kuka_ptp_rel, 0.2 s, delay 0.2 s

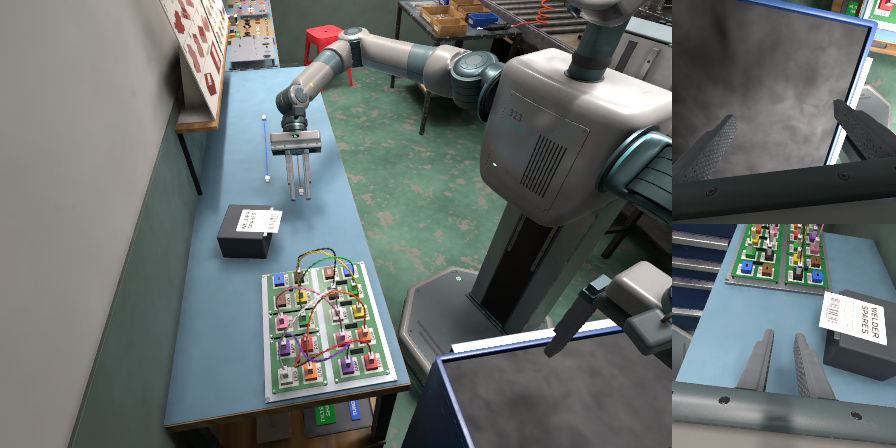R joints 68 80 -76 116 -60 44 -50, 536 -300 885, 29 73 -62, 93 -37 0, 27. L joints 128 69 -101 117 -67 105 -130, 452 398 1064, 0 0 -100, 0 -100 0, 128. Torso joints 598. Base. Camera 805 403 1509, -33 -63 -70, -88 47 -1

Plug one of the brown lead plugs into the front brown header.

R: PTP_REL {A1 -1.86, A2 4.23, A3 0.07, A4 -2.27, A5 6.27, A6 3.10, A7 -8.67}
L: PTP_REL {A1 0.31, A2 -0.20, A3 0.15, A4 -0.36, A5 0.32, A6 0.37, A7 -0.05}
SET_torso({t1 -4.0})
